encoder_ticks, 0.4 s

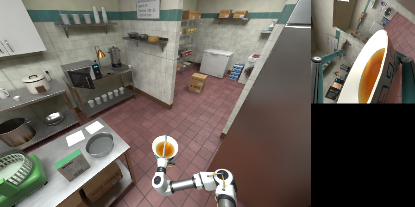R joints 85 31 -116 116 -14 -101 -66, 691 -83 161, 98 -19 -4, -4 1 -100, 139, tips 0 -76 199, 66 38 199, -66 38 200. Torso joints 323. Base. Head 0 36. Camera 115 -6 984, 81 0 -59, 0 -100 0
3013,2398,725,3373,1885,898,1300,139,0,-76,199,66,38,199,-66,38,200,323,0,0,2048,2048,2459

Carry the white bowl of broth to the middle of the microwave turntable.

3014,2398,727,3376,1889,898,1298,124,0,-77,199,61,35,200,-61,34,200,324,11,-7,2052,2048,2459
